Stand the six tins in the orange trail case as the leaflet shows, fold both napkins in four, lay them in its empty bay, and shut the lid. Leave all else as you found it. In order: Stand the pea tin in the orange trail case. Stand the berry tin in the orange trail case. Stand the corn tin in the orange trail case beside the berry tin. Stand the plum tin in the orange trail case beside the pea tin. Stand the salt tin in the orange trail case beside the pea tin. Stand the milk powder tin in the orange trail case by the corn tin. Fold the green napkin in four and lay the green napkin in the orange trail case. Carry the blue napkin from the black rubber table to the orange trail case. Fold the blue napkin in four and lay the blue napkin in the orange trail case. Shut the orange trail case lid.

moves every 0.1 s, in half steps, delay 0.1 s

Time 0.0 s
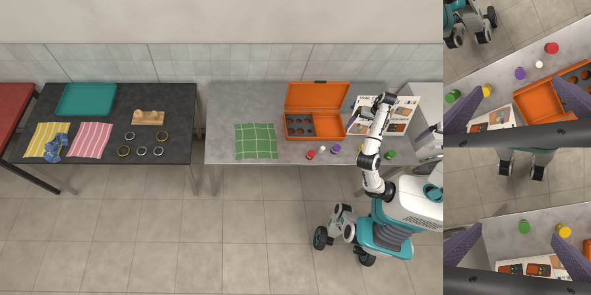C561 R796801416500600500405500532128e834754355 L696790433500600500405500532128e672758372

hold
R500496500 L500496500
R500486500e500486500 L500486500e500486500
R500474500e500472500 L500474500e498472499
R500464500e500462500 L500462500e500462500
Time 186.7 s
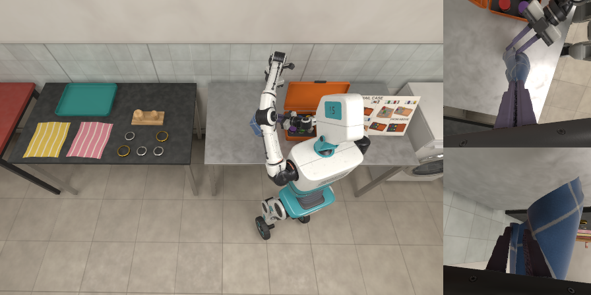C561 R580834493427542554441500420022e700802482 L571773485500600500535500406002e553730416

hold
R500500500500500500490
R500500500500500500496
R500500500500500500503
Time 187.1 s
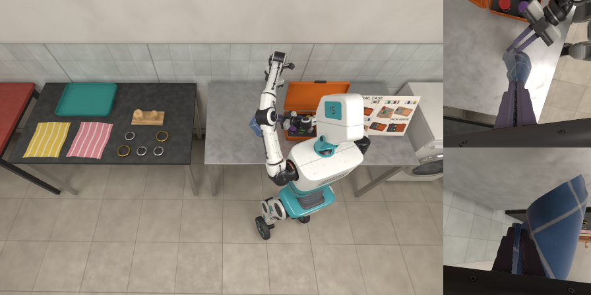C561 R580834493427542554440500420012e700802482 L571773485500600500535500406002e553730416

R500500500500500500496
hold
R500500500500500500494
hold
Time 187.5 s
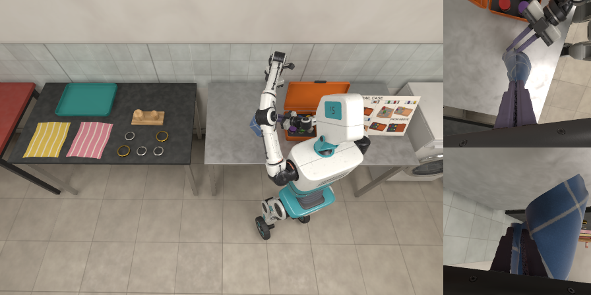C561 R580834493427542554440500420015e700802482 L571773485500600500535500406002e553730416

hold
hold
R500500500500500500495
hold
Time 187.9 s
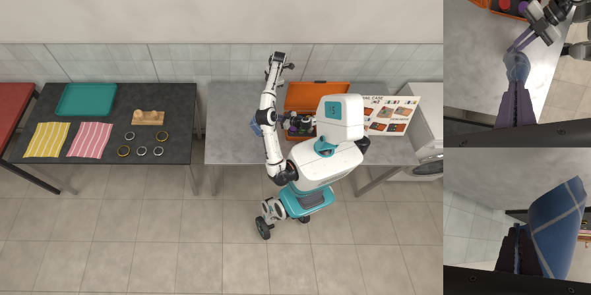C561 R580834493427542554440500420007e700802482 L571773485500600500535500406002e553730416

hold
hold
hold
hold
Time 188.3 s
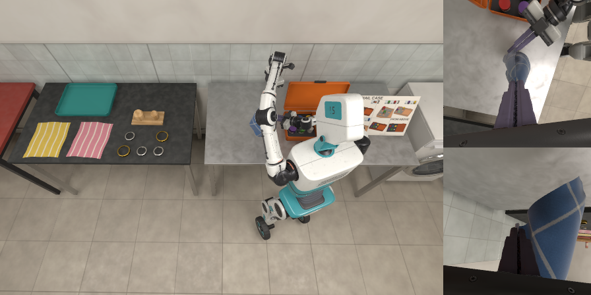C561 R580834493427542554440500420002e700802482 L571773485500600500535500406002e553730416

hold
hold
hold
hold
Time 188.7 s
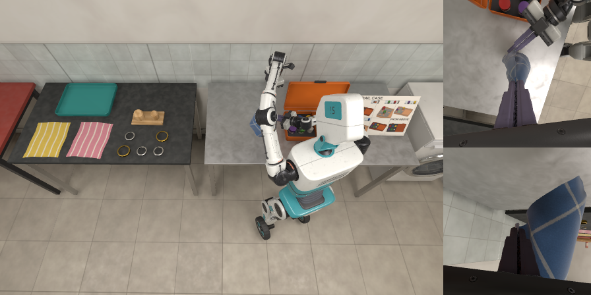C561 R580834493427542554440500420002e700802482 L571773485500600500535500406002e553730416

hold
hold
hold
hold
